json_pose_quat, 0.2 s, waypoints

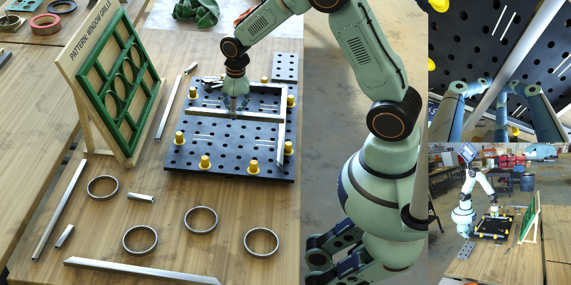R 413 -167 120, 0 0 -100, 0 -100 0, 11, tips 0 -21 146, 6 8 142, -6 8 142. Base. Camera 288 1075 1098, 11 -74 -67, -99 -15 -1
{"arm": {"position": [0.413, -0.167, 0.120], "rotation": [0.000, 1.000, 0.000, 0.000], "gripper": 0.011, "thumb": [0.000, -0.021, 0.146], "index": [0.006, 0.008, 0.142], "middle": [-0.006, 0.008, 0.142]}, "base": [0.000, 0.000, 0.000]}

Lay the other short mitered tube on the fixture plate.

{"arm": {"position": [0.413, -0.167, 0.121], "gripper": 0.019, "thumb": [0.000, 0.016, 0.118], "index": [-0.003, -0.018, 0.127], "middle": [0.002, -0.018, 0.128]}, "base": [0.000, 0.030, 0.000]}
